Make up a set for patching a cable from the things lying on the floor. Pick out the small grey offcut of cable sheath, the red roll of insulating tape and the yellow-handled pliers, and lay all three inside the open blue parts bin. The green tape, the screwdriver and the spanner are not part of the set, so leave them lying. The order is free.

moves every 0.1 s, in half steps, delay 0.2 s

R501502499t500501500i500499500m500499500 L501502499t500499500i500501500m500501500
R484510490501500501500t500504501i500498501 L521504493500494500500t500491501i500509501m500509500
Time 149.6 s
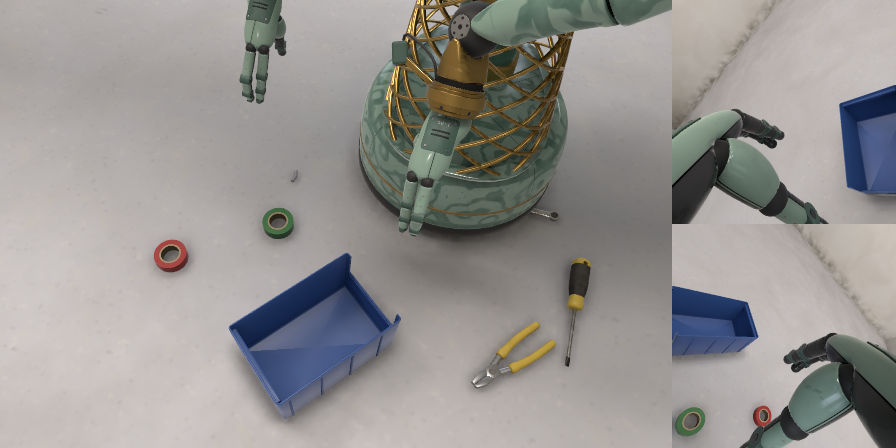C560 R482644397500600500468500405081t513490603i518589604m503590605e476557392 L531642343500600500533500595081t513510603i518411604m503411605e581565346

R459520476503498506500t500515504i500491503m500494501 L552506484500486500500t500496501i500504501m500502500
R436530465504498510500t500507502i500495501m500498500 L576516474500478500500t500483503i500511502m500508500
R422536459506496514500t500499500i500499500m500498500 L585530466500470500500t500494500i500505500
R415538455507496518500i500503499 L582536466500464500500t500497500i500504500m500505500
R413538454507496524500 L573536468500462500500t500502499i500501499m500504500
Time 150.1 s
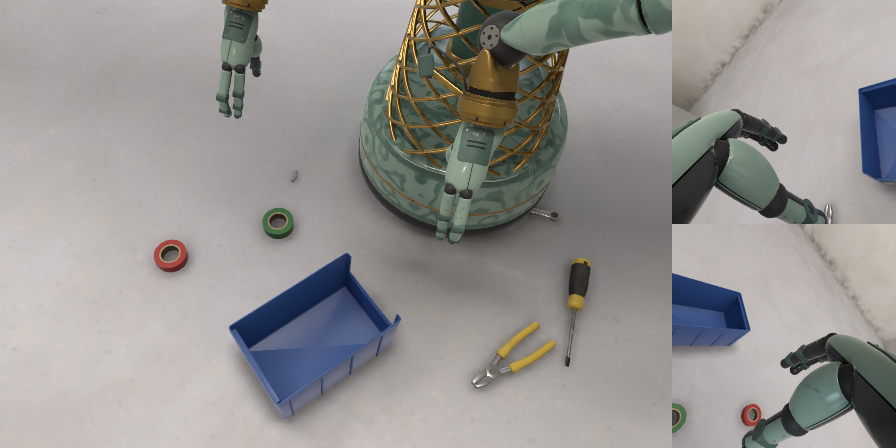C560 R471649392495600502469501405072t513499606i518582606m503586606e477556391 L543644339500600500520500598069t513500606i518420606m504417605e586565344

R415540455509494525500 L565536469500462500500t500495500i500503500m500504500
R415540455507494524500 L562534471500462500500t501481500i500512501m500508500e524530496
R413538454506496523500 L562534471500462500500t500496500i500503500m500502500
R415538455507496521500 L562538471500462500500t500506499i500496499m500498500
R422536459506496517500 L568544469500464500500
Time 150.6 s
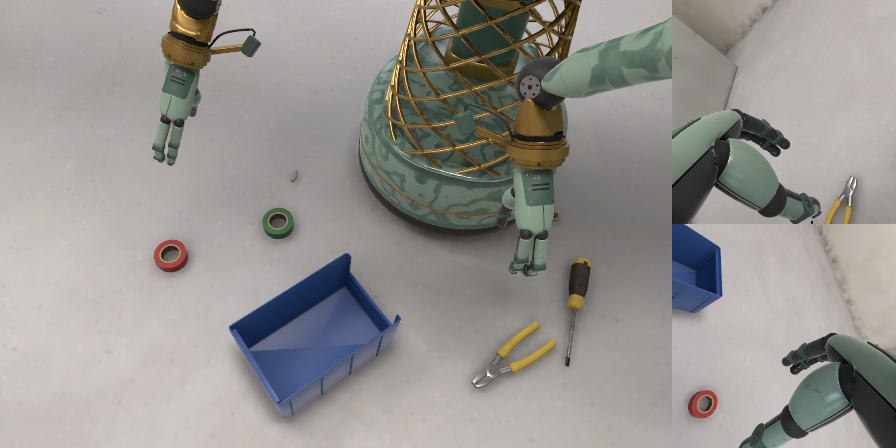C560 R446660379475596508474501403080t512493604i518585605m503586605e479565387 L562653331499600500484500599050t513489605i518429606m504425605e597571341

R435532466503498511500 L576550466500464500500
R459520479501498507500 L575548467500468500500
R484508493 L566542470500476500500
R499502499500500503500 L544530479500486500500
L517514491
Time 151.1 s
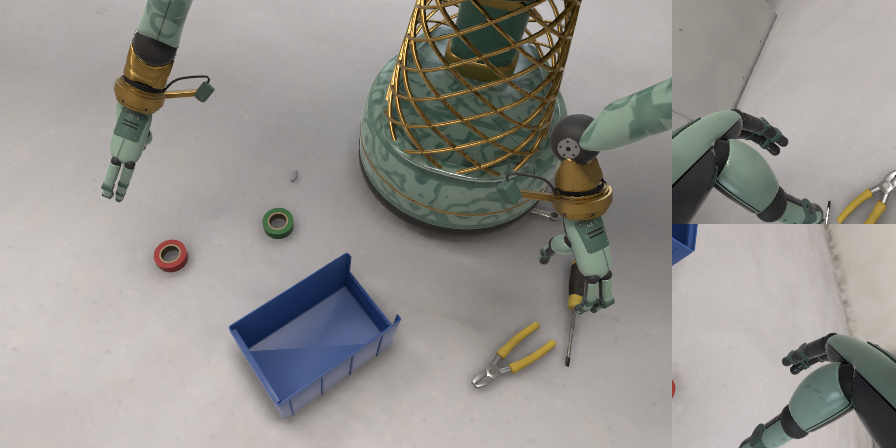C560 R428667370464593511476502403080t512493604i518585605m503586605e477579390 L582665322499600500452500588064t513499604i518422605m504422605e606579341

R504502501
hold
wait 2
L501504499
R506500500 L500506497
hold
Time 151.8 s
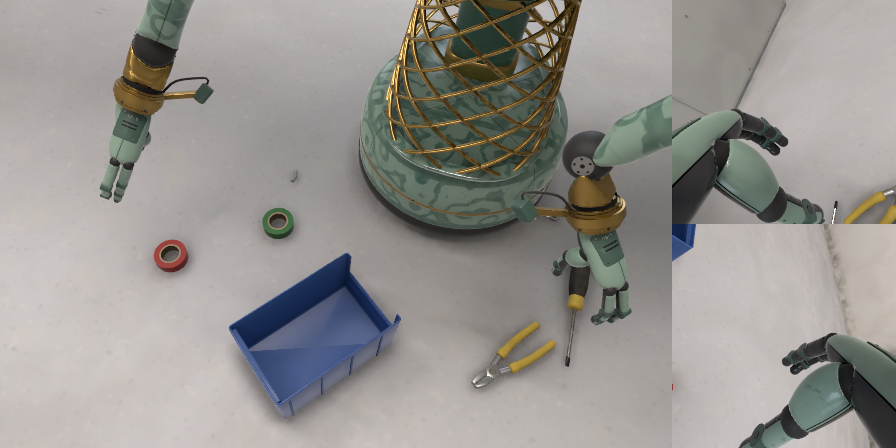C560 R428667370463592511476502403080t512493604i518585605m503586605e477580391 L586667320499600499449500586064t513499604i518422605m504422605e608581341

R506502500
hold
hold
hold
R504506501 L501510499
R504514501e497524506 L501520499e496518501
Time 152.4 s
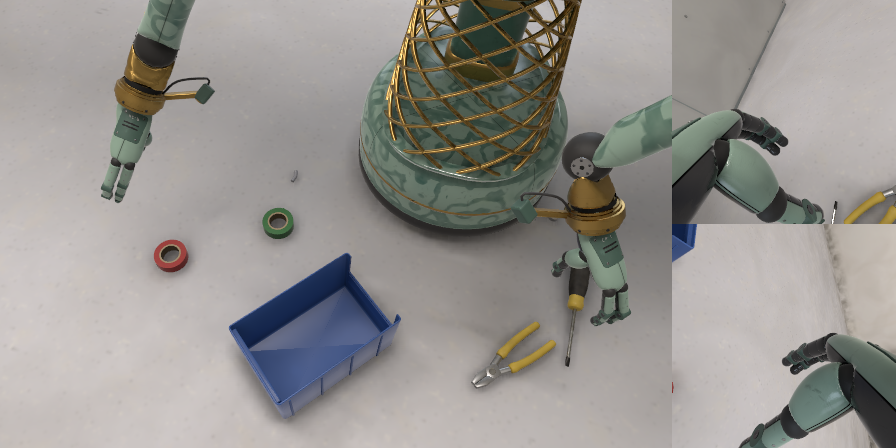C560 R428667370463592511476502403080t512493604i518585605m503586605e477580390 L586668320499600499449500586064t513499604i518422605m504422605e608581341

R503524500e497534506 L500528500e497528500
R504534499e496542507 L500536500e496532499
R504542499e497550509 L501544499e493538499
R503550500e497558511 L501552499e490546501
R503550500e497560511 L501554499e490546501
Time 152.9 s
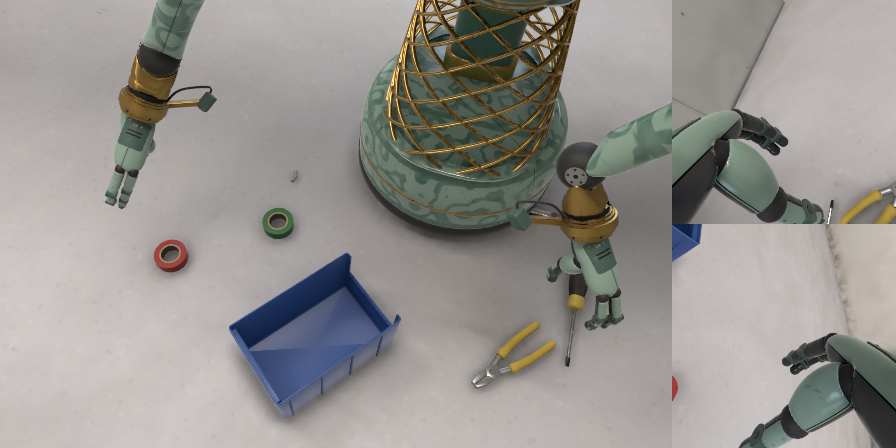C560 R428674370463592511476502403080t512493604i518585605m503586605e478588390 L586674320499600499449500586064t513499604i518422605m504422605e608589341

R503542500e497552509 L500546500e493542501
R504536501e497544506 L500538500e494536500
R504536501e497546506 L500540500e494536500
R503538500e497546506 L501540499e494536500
R503540500e496548507 L501542499e494538500
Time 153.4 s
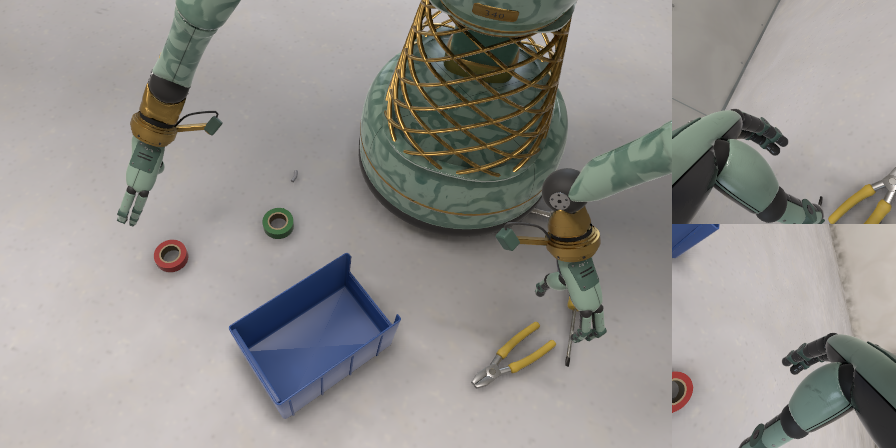C560 R428686370463592511476502403080t512493604i518585605m503586605e478600391 L586687320499600499449500586064t513499604i518422605m504422605e608601342

R503542500e496550507 L500544500e494540500
R504542501e497550506 L500546500e494542500
R504542501e497550506 L500546500e494542500
R504544499e499552507 L500546500e494542500
R503540500e497548506 L500542500e494538500
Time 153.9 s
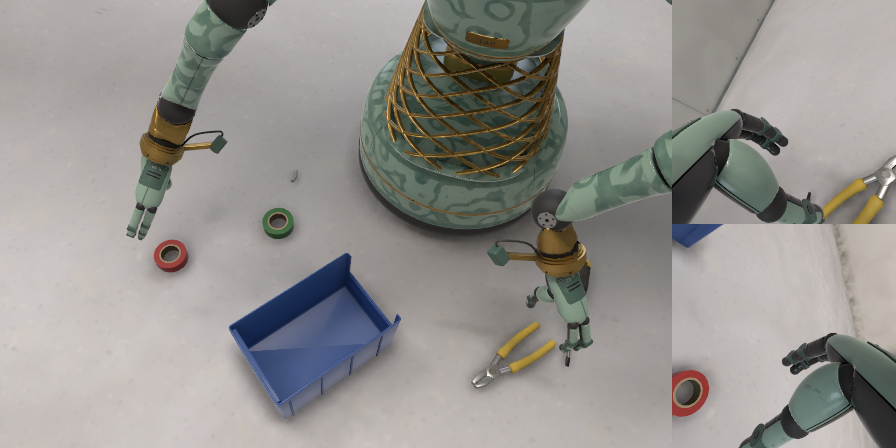C560 R428697371463592511476502403080t512493604i518585605m503586605e477609391 L586697320499600499449500586064t513499604i518422605m504422605e608610342

R503538500e497546506 L501542499e496538499
R503540500e497548506 L501544499e496540499
R503544500e499552507 L499546499e494542500
R504542501e499550507 L499544499e494540500
R504540501e499548507 L500542500e494538500
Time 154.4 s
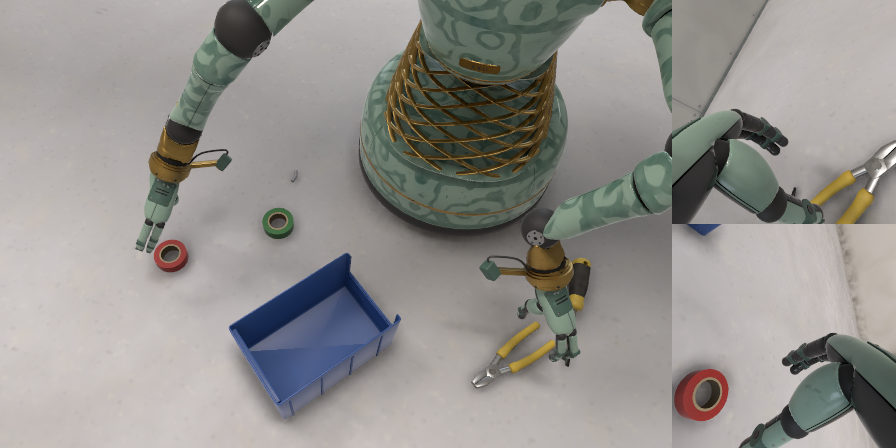C560 R428708370463592511476502403080t512493604i518585605m503586605e477621391 L586709320499600499449500586064t513499604i518422605m504422605e608622341

R503536500e499544504 L500540500e496534499
R503538500e499546504 L501542499e496538499
R503540500e497548506 L501544499e497538500
R503538500e499546504 L500540500e499536499
R503530500e499536501 L500532500e500530497
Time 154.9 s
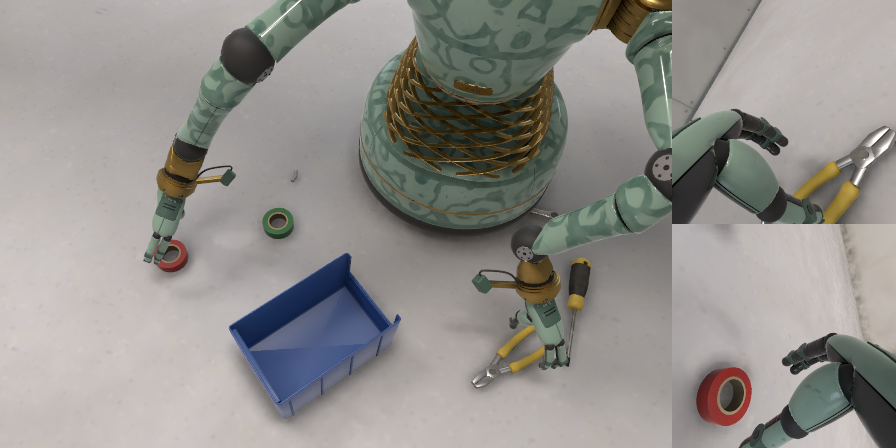C560 R428719370463592511476502403080t512493604i518585605m503586605e477632391 L586720320499600499449500586064t513499604i518422605m504422605e608633342

R503520500e497526503 L500522500e500520497
L500512500
hold
hold
hold
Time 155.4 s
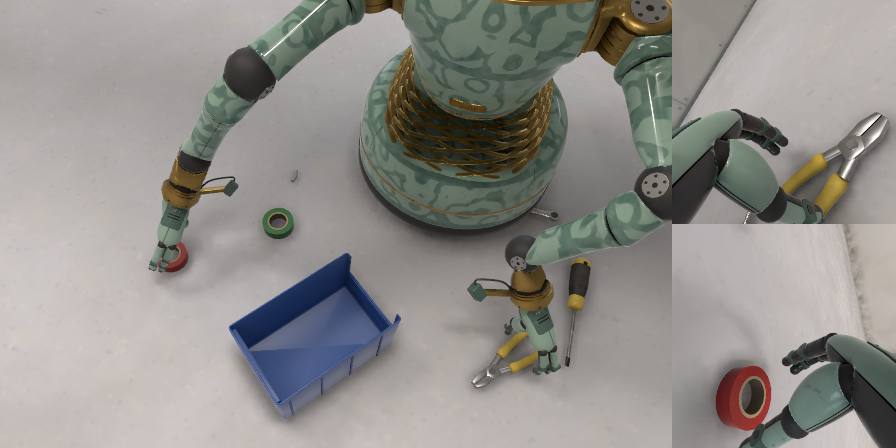C560 R428726370463592511476502403080t512493604i518585605m503586605e477638391 L586726320499600499449500586064t513499604i518422605m504422605e608640341

R501522501t500501500i500498500m500499500 L500524500t500497500i500503500m500502500
R501540501t500505500i500495500m500496500 L500542503t500494500i500506500m500505500
R501544501t500505500i500495500 L499548504i500507500
R501540501t500505500i500495500m500496500 L499544501t500494500i500506500m500505500
R501524501t500504500i500495500m500495500 L499528501t500495500i500506500m500505500
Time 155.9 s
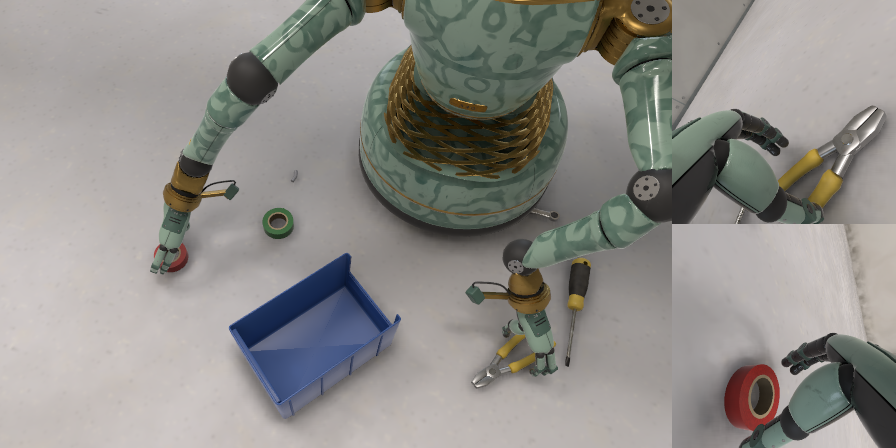C560 R428731370463592511476502403074t513496605i518582605m503584605e478646394 L586732320499600499449500586058t513496604i518426605m504425605e606645343

Rt500505500i500495500 Lt500495500i500506500m500505500
Ri500495500m500495500 Lt499500500i500505500m500505500
Rt500505500i500494500m500495500 Lt500501500i500500501m500505500
Rt500505500m500495500 Li500499500m500505500
Ri500494500m500495500 Lm500505500
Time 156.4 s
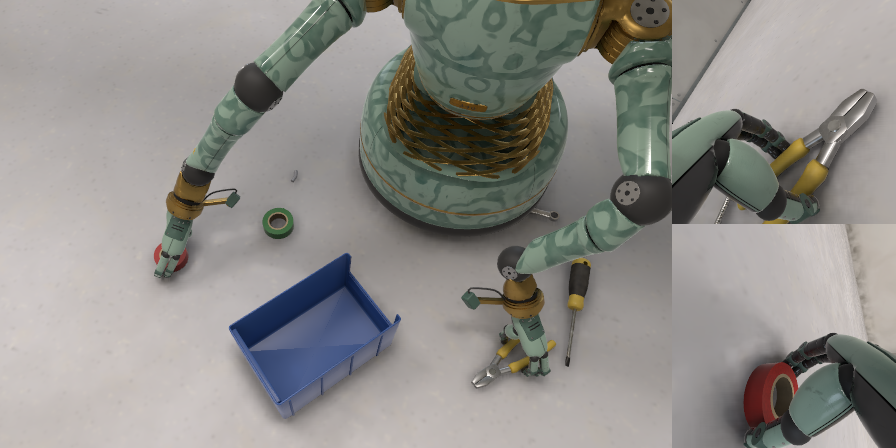C560 R428735370463592511476502403063t513502605i518578605m504578605e478650396 L586736321499600499449500586049t513492604i518432605m504429605e605648344

Rt500499500i500494500m500500499 Lm500505500
Ri500493501m500501500 Lm500505500
Rt500506500i500496501m500498500 Lm500505500
Rt501518499i500489500m500494500 Lm500505500
Rt502528497i500483499m500490499 Lt500494500i500504500m500502499
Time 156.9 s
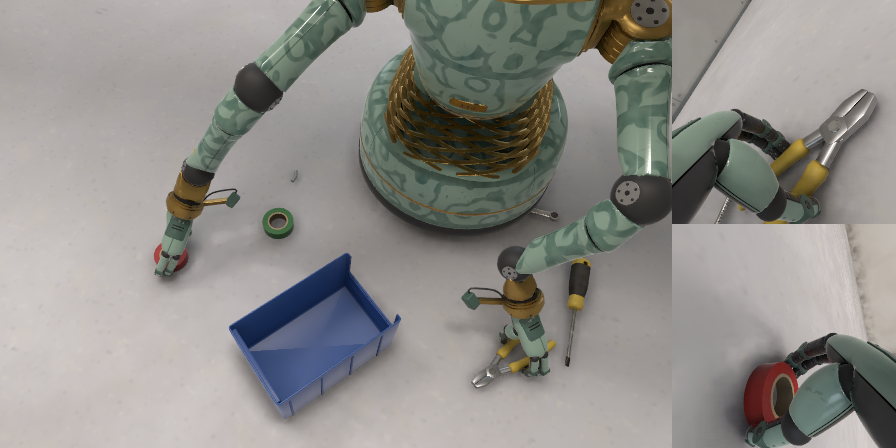C560 R428735370463592510476501403060t513503605i517575605m503575605e478650396 L586736320499600499449501586050t513493604i518431605m504431606e605648344

Rt502529495i500480498m500490498 Lt501483498i500510499m500506498
Rt501528495i500479498m500489498 Lt501473496i499517498m500509498
Rt501527495 Lt501472495i499517497m500510498
Lt501472494i499519496m500512498
hold
hold
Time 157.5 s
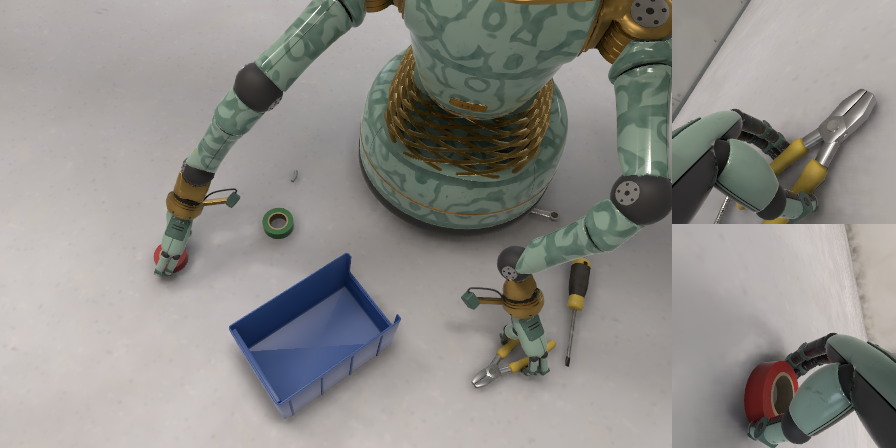C560 R428735370463592510476501403054t513508605i517575605m503574605e478650396 L585736321499600499449500586045t513490605i517434605m503432605e605648344

Re492504511
R504504504e485498521
Re483498526
R506502503e483500526
R506502503501500499500e485500527
Re486504528
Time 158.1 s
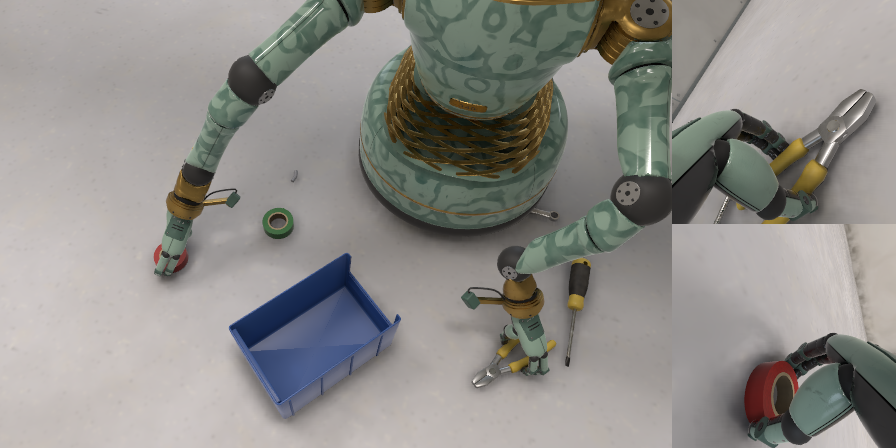C560 R428735370463592510476501403054t513508605i517575605m503574605e474648400 L585736321499600499449500586044t513490605i517434605m503432605e605648344

Re489506528
Re492508526
Re494508525
Re496510524
Re497510523
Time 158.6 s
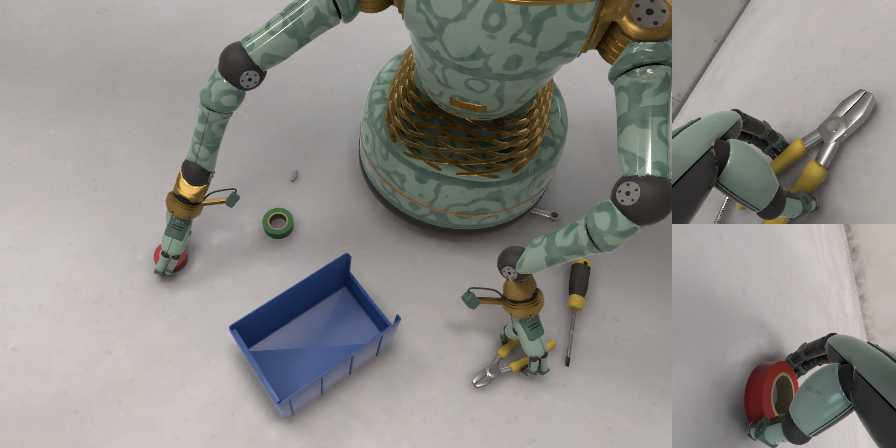C560 R428735370464593510476501403054t513508605i517574605m503574605e471648405 L585736321499600499449500586044t513490605i517434605m503432605e605648344

R507500501e497510520
R516484493e490484504 L493492504
R527460481 L482472513
R539442469 L462462524
R555434459501500501500 L441468540
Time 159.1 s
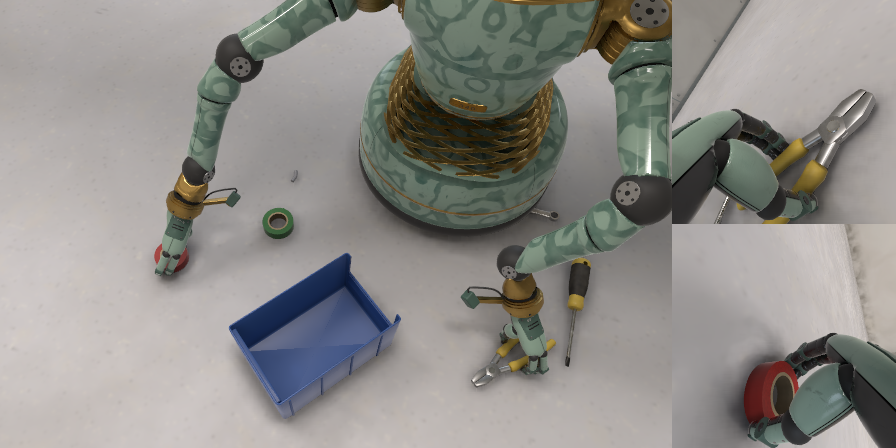C560 R429734370464593510476502403054t513507605i518574605m503574605e470647409 L585735321499600499449500586044t513490605i517434605m503432605e605647344

R566434453503500503500 L425480550
R570438449 L421490554
R573442446501502501500 L428496550
R573444443503502503500e541452447 L439502541
R573446443503500503500t500527495m501489499e548454452 L458506529
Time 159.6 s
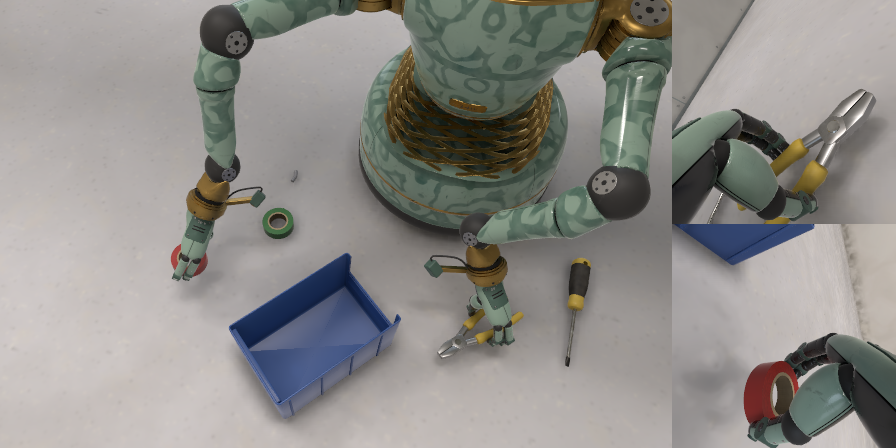C560 R443717359462592511476502403054t513507605i518574605m503574605e471625397 L568727332499600499449500586044t513490605i517434605m503432605e594645345

R573450443501500501500
R576456440501500501500 L497502503
R579462437501500504500
R579474435
R579490432501500501500e579508463 L501502499
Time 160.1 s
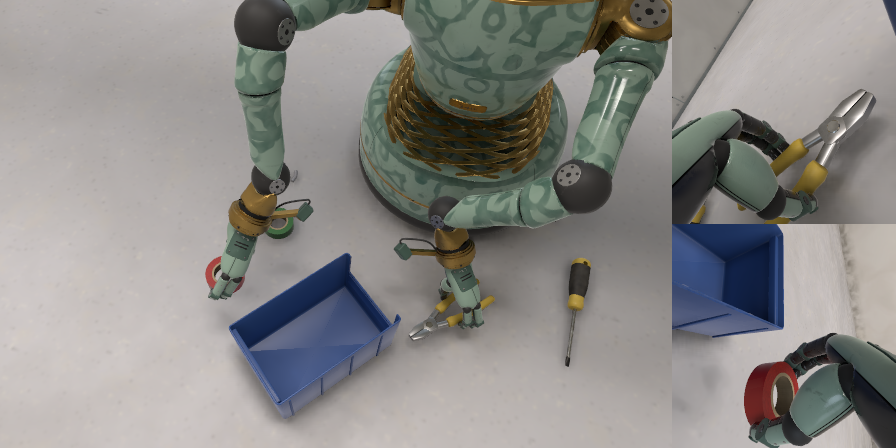C560 R464702343460591513475503403054t512507604i518574605m503574605e488611382 L559728339499600499449500586044t513490605i517434605m503433605e586647348

R575500433e572520470
R566504442500500500500e548526480
R546506462t503528495
R520504483
hold
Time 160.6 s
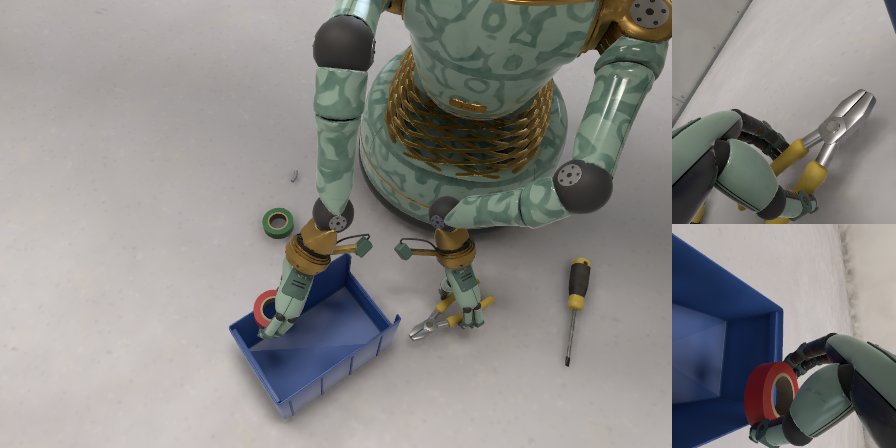C560 R486699325458589514475504403054t511507604i518573605m504574605e511613372 L559728339499600499449500586044t513490605i517434605m503433605e586647348

L500502500500498500500
hold
hold
hold
hold
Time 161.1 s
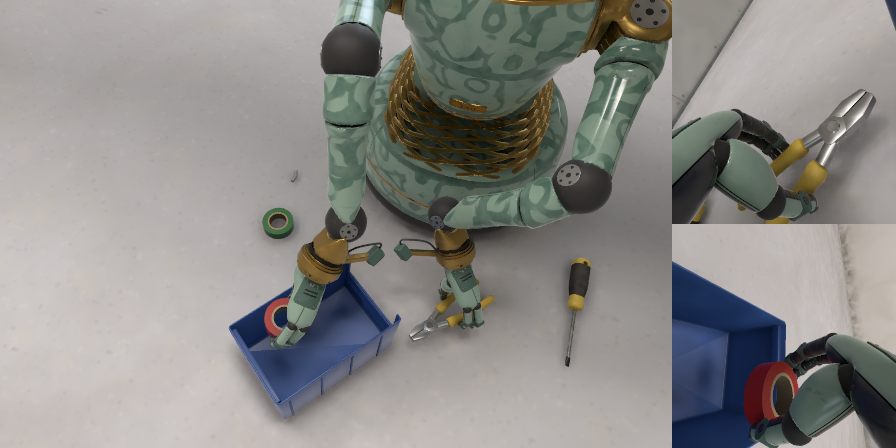C560 R487699324458590514475504403054t512507604i518573605m504574605e511613372 L559728339499600499448500586044t513490605i517434605m503433605e586647348

R499502499
hold
R500502497 Lt500472493i500518496
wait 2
R500536500 L501522499
R500572500 L503540500
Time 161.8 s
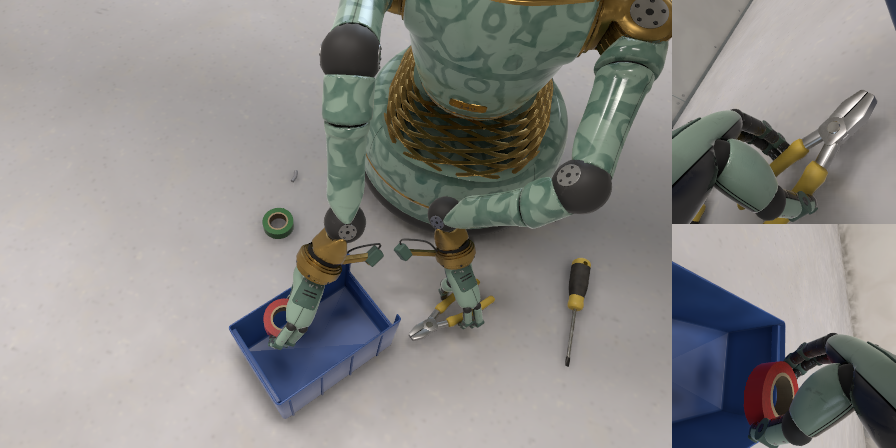C560 R487699324458590514475504403054t512507604i518573605m504574605e511614371 L559728339499600499448500586044t512490604i517434605m503433605e586647348

R501592499 L501540501
R501602499t503528495i498480498 L500528500
R500604497 L500514500
R500596497 L500506500t503472494
R501570499
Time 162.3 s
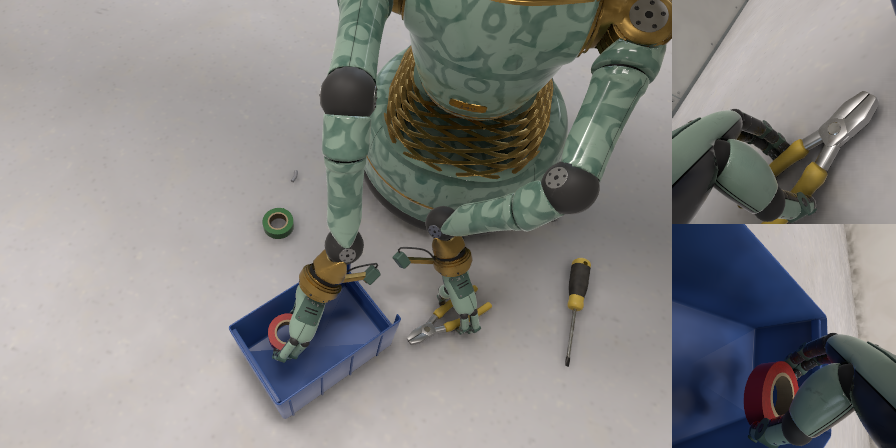C560 R487718324458589514475504403054t513507605i518574605m504574605e511632371 L559735339499600499448500586044t511490604i517434605m503432605e585653352

R500544500
R499522499
hold
hold
hold
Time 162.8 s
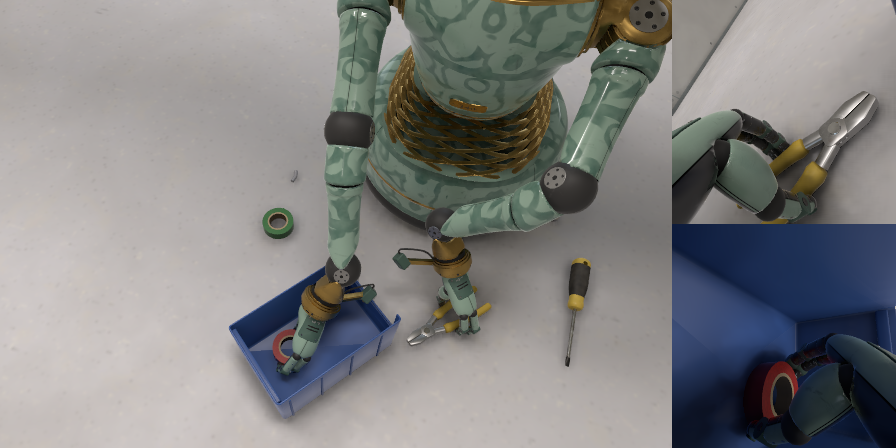C560 R487734324458590514475504403054t514507605i517574605m503573605e512653377 L559736339499600499448500586044t512490604i517434605m503433605e585653352

Rt500515499i500490500m501495500 Lt502485498i500509499m500505499
R500500500t501500500i500499500m500499500 Lt499500500i500501500m500501500
R500498500t500498500i500501500m500501500 L500500500t500502500i500498500m500499500
R501494499t500498500i500503500m500503500 L500494500t500502500i500497500m500497500
R503470500t500497500i500504500m500504500 L503474500t500503500i500496500m500496500
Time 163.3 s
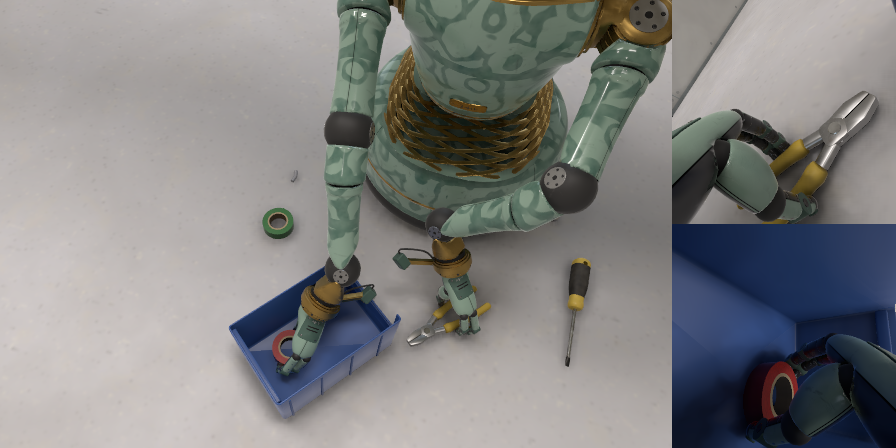C560 R487734324458590514475504403058t514504605i517575605m503574606e512653377 L559736339499600499448500586048t512493604i518433605m503432605e585653352

R506440503t499491500i500508500m500508500 L510454499t500505500i500494500m500494500
R513418507t499492500m500506500 L527442496t501503500m500497500e530456467
R523410511t499495500i500503500 L547438493t501501500e544452464
R534410520500496497500t499500500m500501500 L564446487t501499500e552450467
R544414527500490494500i501499500e493396507 L573456485e561452473
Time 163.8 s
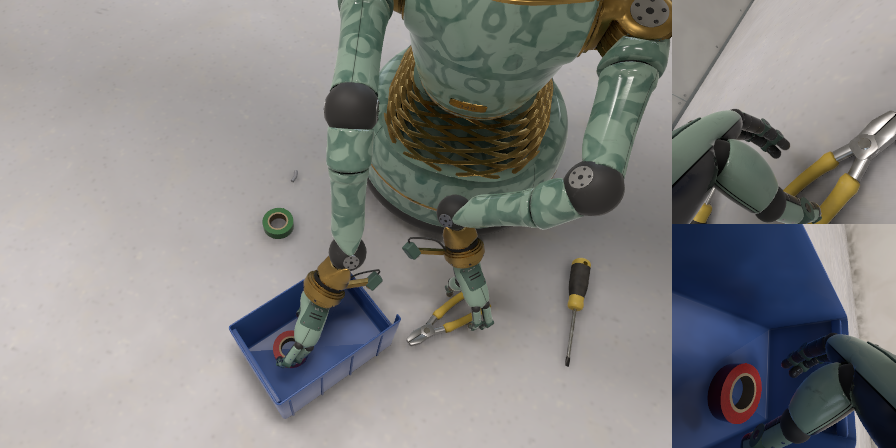C560 R490716325458590513475503403074t513496605i517583605m503582606e513629370 L565722338499600499448500586057t512496604i518427605m503426605e592643344

R554422531500484492500t500501500e485406518 L576460483e566452481
R564432535500480489500e489416523 L575464481501502499500e566454487
R570446546500476489500e486430526 L565472483
R572462555500472486500 L551480486
R575488558500470483500 L528490491
